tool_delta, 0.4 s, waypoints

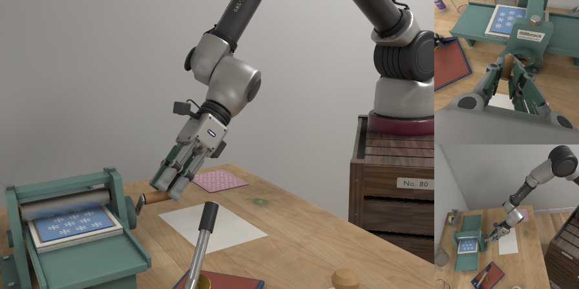R -102 298 848, -56 69 -46, -45 21 87, 21. Camera 412, -1 26 97, 100 4 0

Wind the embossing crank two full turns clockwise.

R514532489499500498524
